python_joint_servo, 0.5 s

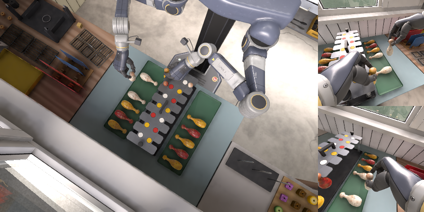R joints 78 80 -72 114 84 -67 42, 462 -232 192, 0 41 -91, 100 0 0, 8, tips 15 30 124, 15 63 125, 6 44 65, -10 42 57, -22 41 52. L joints 17 96 -90 128 46 -75 131, 350 -89 177, 0 -57 -82, -100 0 0, 10, tips 15 -28 125, 15 -61 126, 7 -44 64, -10 -42 57, -22 -42 52. Torso joints 508. Base. Camera 706 85 1135, -18 -12 -98, -52 85 0
right.servo_j([1.360, 1.402, -1.256, 1.985, 1.464, -1.173, 0.740])
right.gripper.move(0.008)
right.move_thumb(0.015, 0.030, 0.124)
right.move_index(0.015, 0.063, 0.125)
right.move_middle(0.006, 0.044, 0.065)
right.move_ring(-0.010, 0.042, 0.057)
right.move_little(-0.022, 0.041, 0.052)
left.servo_j([0.294, 1.672, -1.568, 2.232, 0.805, -1.313, 2.286])
left.gripper.move(0.010)
left.move_thumb(0.015, -0.028, 0.125)
left.move_index(0.015, -0.061, 0.126)
left.move_middle(0.007, -0.044, 0.064)
left.move_ring(-0.010, -0.042, 0.057)
left.move_little(-0.022, -0.042, 0.052)
torso.move(0.508)
base.move(0.000, 0.000, 0.000)

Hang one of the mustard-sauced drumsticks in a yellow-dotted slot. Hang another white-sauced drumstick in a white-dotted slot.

right.servo_j([1.360, 1.403, -1.255, 1.984, 1.466, -1.174, 0.739])
right.gripper.move(0.000)
right.move_thumb(0.016, 0.037, 0.122)
right.move_index(0.016, 0.056, 0.123)
right.move_middle(0.006, 0.044, 0.066)
right.move_ring(-0.011, 0.042, 0.057)
right.move_little(-0.021, 0.040, 0.053)
left.servo_j([0.433, 1.668, -1.573, 2.306, 0.801, -1.261, 2.247])
left.gripper.move(0.000)
left.move_thumb(0.016, -0.036, 0.123)
left.move_index(0.016, -0.053, 0.124)
left.move_little(-0.021, -0.041, 0.053)
